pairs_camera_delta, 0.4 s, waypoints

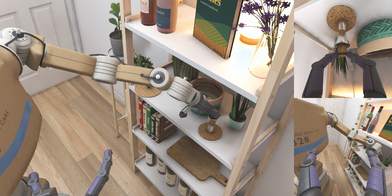R -146 134 497, -22 -51 83, 96 -28 8, 126, tips 0 -74 146, 0 74 147. L 263 50 1007, 66 34 67, -41 -59 69, 17, tips 0 17 146, 0 -17 146. Camera 826, -1 -75 -66

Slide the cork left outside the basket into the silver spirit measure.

R: position x=+0 y=+0 z=+0 rotation rx=+0.0 ry=+0.0 rz=-0.1 | L: position x=+0 y=+10 z=+8 rotation rx=+0.1 ry=+0.1 rz=+0.0 grip=-14 thumb thumb_x=+0 thumb_y=-1 thumb_z=+0 index index_x=+0 index_y=+1 index_z=+0
